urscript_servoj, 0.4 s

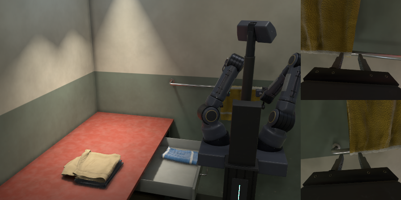R joints -14 25 2 130 -164 61 153, 547 -129 1159, 99 6 -9, -6 100 1, 46. L joints -65 48 -65 131 2 -56 22, 547 141 1148, 99 -5 -9, 5 100 -1, 46. Torso joints 583. Base. Camera -1594 63 1768, 91 27 -32, 28 -96 -2
servoj([-0.2420, 0.4401, 0.0272, 2.2753, -2.8621, 1.0620, 2.6727]) # right
rq_move(148) # right
servoj([-1.1288, 0.8370, -1.1399, 2.2873, 0.0423, -0.9826, 0.3816]) # left
rq_move(149) # left
set_torso([0.583])
set_base([0.000, 0.000, 0.0000])

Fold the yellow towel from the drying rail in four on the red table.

servoj([0.0274, 0.5157, 0.3202, 2.1862, -2.8627, 1.0611, 2.5232]) # right
rq_move(147) # right
servoj([-1.0676, 0.8720, -1.1122, 2.2047, 0.0323, -0.9558, 0.4004]) # left
set_base([0.000, 0.000, -0.0001])
